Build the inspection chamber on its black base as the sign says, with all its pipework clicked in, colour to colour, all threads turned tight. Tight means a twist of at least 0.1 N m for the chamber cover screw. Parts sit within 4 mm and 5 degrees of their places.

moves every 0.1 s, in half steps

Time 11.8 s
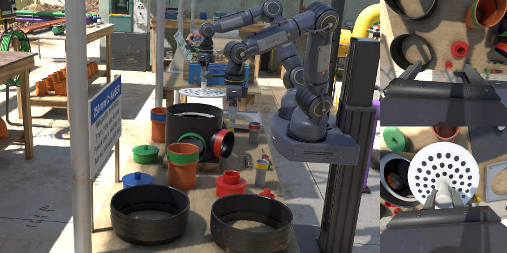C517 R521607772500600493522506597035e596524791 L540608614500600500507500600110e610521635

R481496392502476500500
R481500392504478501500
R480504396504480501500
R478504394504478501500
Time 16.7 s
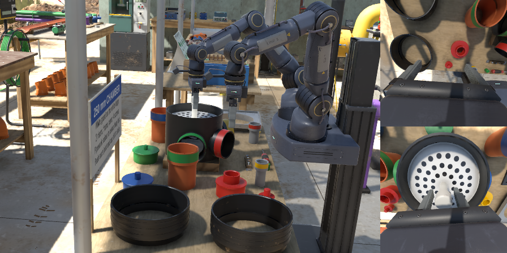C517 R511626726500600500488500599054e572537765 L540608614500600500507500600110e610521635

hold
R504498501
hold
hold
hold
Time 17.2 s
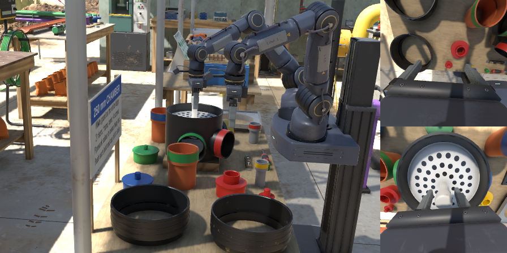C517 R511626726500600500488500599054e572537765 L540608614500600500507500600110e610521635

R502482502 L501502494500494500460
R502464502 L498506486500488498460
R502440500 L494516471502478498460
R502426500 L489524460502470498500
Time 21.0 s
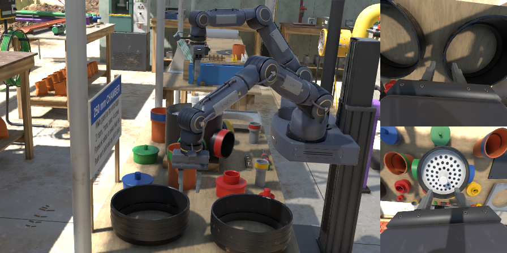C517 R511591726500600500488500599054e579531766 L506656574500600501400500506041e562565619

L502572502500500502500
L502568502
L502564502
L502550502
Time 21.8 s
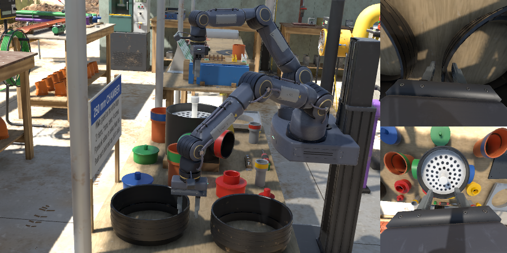C517 R511591726500600500488500599054e579531766 L506676574500600501400500506041e558577617

hold
L502496502500500500460
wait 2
L502498500
hold
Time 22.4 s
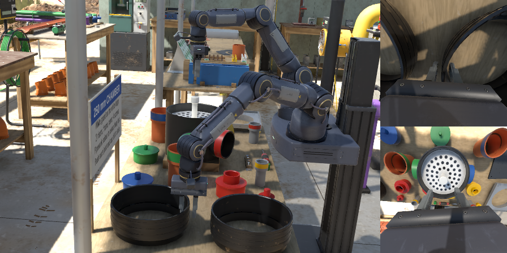C517 R511591726500600500488500599054e579531766 L506676574500600501400500506021e558577617

hold
hold
hold
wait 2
R503498521 L502480502
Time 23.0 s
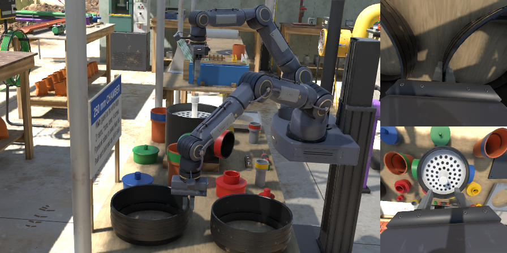C517 R511591726500600500488500599054e579531766 L506676574500600501400500506006e558577617

R504498541 L502458502
R508498572 L501428508500504502500
R510498590 L501412518501506506500
R511498611 L504398541503514506500
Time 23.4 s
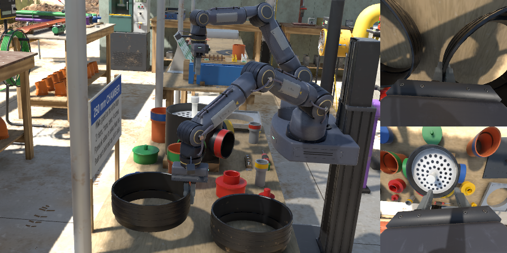C517 R512591741500600500488500599054e583528773 L507663576501600501400500509006e560568619

R510498616 L508400562507522505500
R509500620 L508404576509528505500
R509500620 L509408580511528506500
R511500623 L511408582511528506500
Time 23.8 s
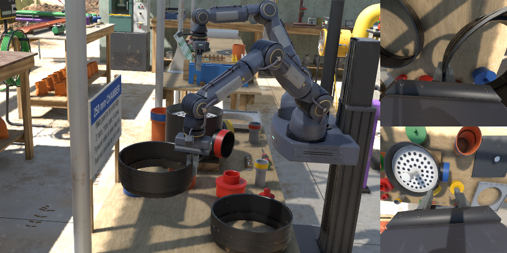C517 R513591765500600500488500599054e589526784 L509644591500600508404498528006e567551624

R510498618 L511408582511528506500
R509498608 L511408580511528506500
R509498596 L511408582511528506500
R508500572 L511412582511526506500
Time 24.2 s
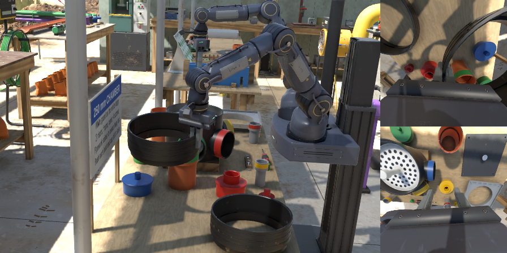C517 R515591786500600500488500599054e593526791 L511626608500599514412494547006e575539630

R505498549 L510412584509528505500
R503498525 L510416588509530505500
L511424592507530505500
R502500502 L508432600505532505500
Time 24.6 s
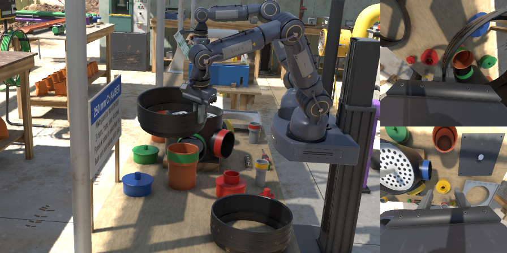C517 R515591791500600500488500599054e594526793 L513610626502598518424490565006e583531635

L510442602503532505500
L507452606501532506500
L507458610499532506500
L505468612497532506500
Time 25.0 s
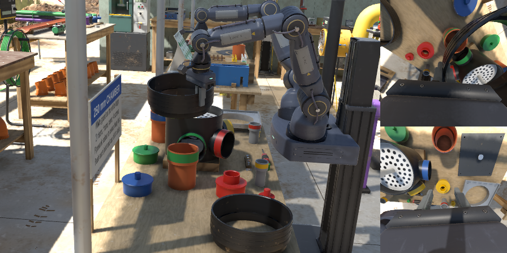C517 R515591791500600500488500599054e594526793 L514601648504599515442490581006e588526640

L504478616497532508500
L502488613495532507500
L502492615493532507500
L502494615493532507500
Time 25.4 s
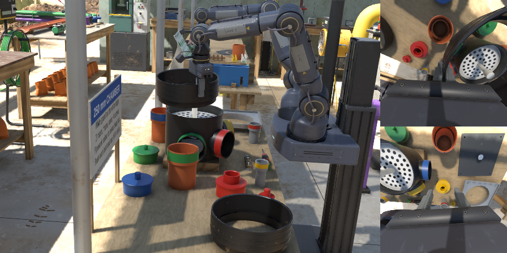C517 R515591791500600500488500599054e594526793 L514600671503600507462495592006e587524646

L502496613495532507500
L501506605495530505500
L501520591495528505500e467512532
L501542567497522504500
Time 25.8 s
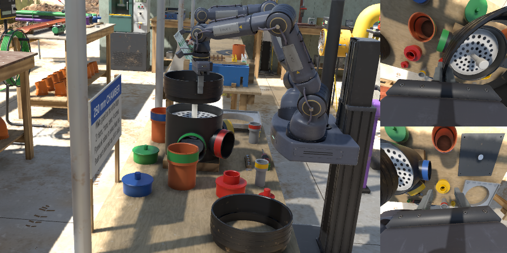C517 R515591791500600500488500599054e594526793 L514603692501600500482500598006e582525655

L502556541501516504500
L501552520504510503500
L501540508504506501500
L502520500
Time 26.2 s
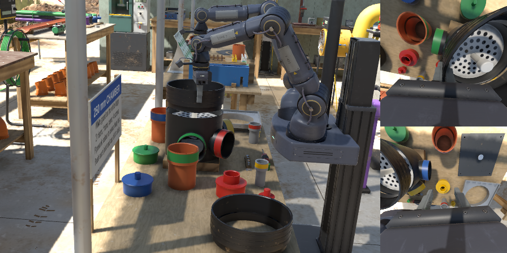C517 R515591791500600500488500599054e594526793 L514613696500600500489501599006e578527657

hold
hold
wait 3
R503498496
L500498498
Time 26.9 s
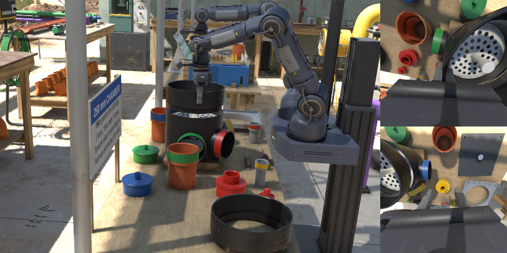C517 R515591791500600500488500599054e594526793 L514614695500600500489500599006e577528657

hold
hold
hold
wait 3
L504504503506502501500
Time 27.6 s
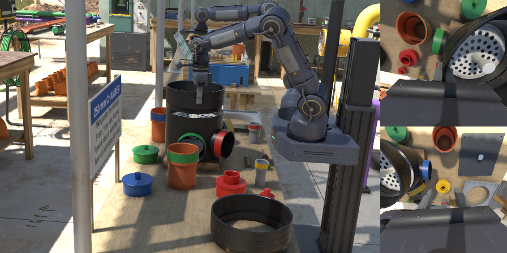C517 R515591791500600500488500599054e594526793 L514614695500600500489500599006e577528657

L506512503506502499500
L504516501
L502514500
L502512500
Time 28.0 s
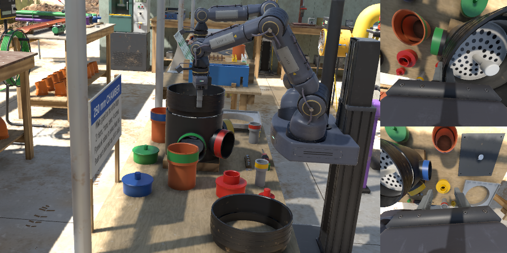C517 R515591791500600500488500599054e594526793 L515618695501600501489499599006e576528657

R502498498 L502510500
L502506500
hold
hold
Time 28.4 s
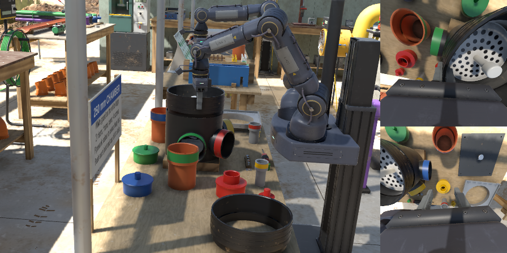C517 R515591791500600500488500599054e594526793 L515620695501600501489499599006e575529657

hold
L502506500
L502516500
L502520500
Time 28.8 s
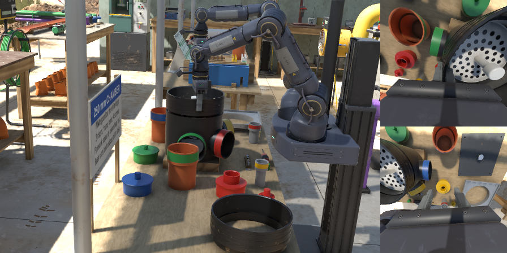C517 R515591791500600500488500599054e594526793 L515622695501600501489499599006e575529658

L502516500
hold
hold
hold
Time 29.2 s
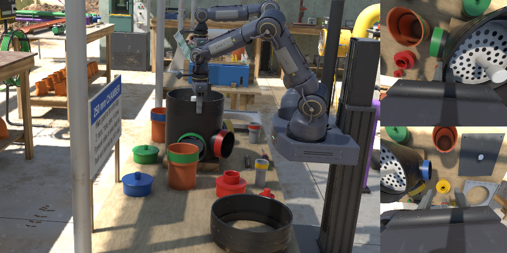C517 R515591791500600500488500599054e594526793 L515624695501600501489499599006e574530658

L502498502
L502500502500500500519
hold
hold
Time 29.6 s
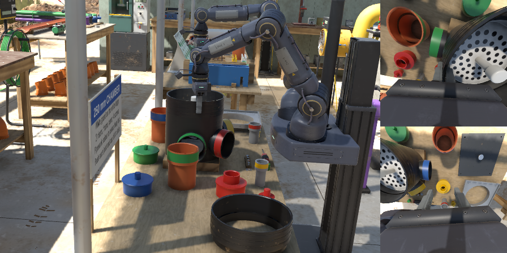C517 R515591791500600500488500599054e594526793 L514624696501600501489500599006e574530658

hold
hold
hold
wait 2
L502482498500500500516
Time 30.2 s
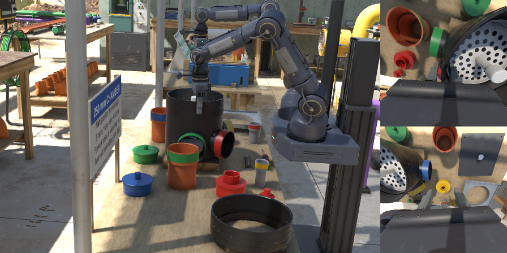C517 R515591791500600500488500599054e594526793 L515624696501600501489499599025e574530658

L502462498
L502440498
L502430498
L503438494
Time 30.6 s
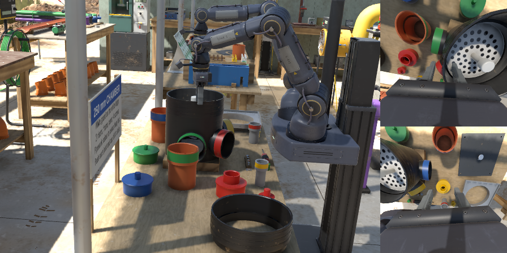C517 R515591791500600500488500599054e594526793 L515612695501600501489499599041e577528657

L504458486500498500500
L508482469500496500500
L515506450500494500500
L520522428500494500500
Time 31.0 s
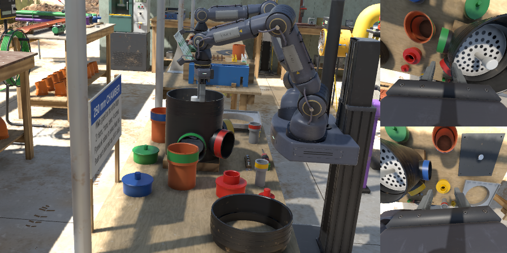C517 R515591791500600500488500599054e594526793 L516610688501600501486499599041e581526654

L524530413500492500500
L528534401500490500500
L531538395500490500500
L531538395500490500500
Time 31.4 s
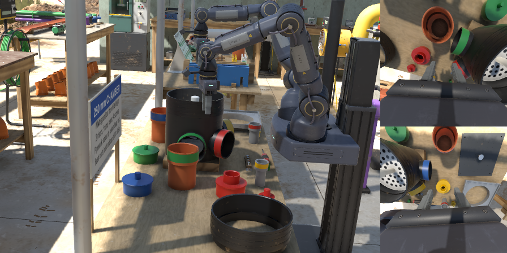C517 R515591791500600500488500599054e594526793 L522617668501600501480499598041e588524646

L531538393500490500500
L529536395500490500500
L529536395498490500500
L531538395498490500500
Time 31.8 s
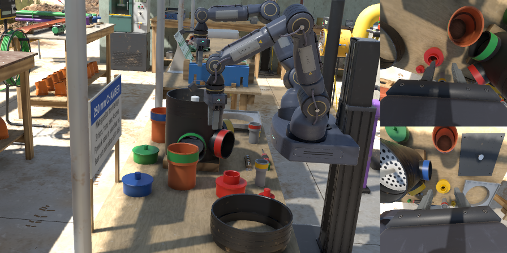C517 R515591790500600500488500599054e594526793 L527625646501600501473499596041e593524640

L530538397500490502500
L530536397500490502500
L529536395500490500500
L529536395498490500500
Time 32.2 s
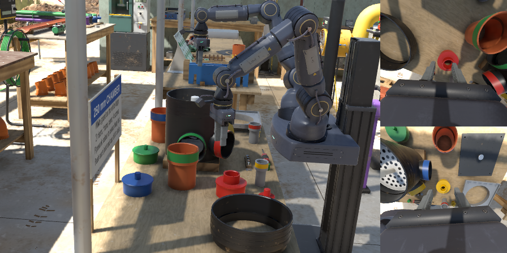C517 R515591790500600500488500599054e594526793 L533632628500600501467499594041e594525635

L529538397498490500500
L530536397500490500500
L530536399500490500500
L527532407498490502500
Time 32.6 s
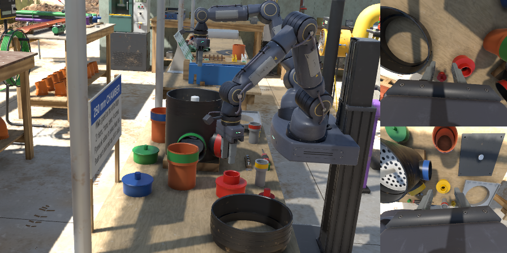C517 R515591790500600500488500599054e594526793 L539641604500600501460499591041e592529629

L523530420498492502500
L516520440500494500500
L512514459500496500500
L507506481
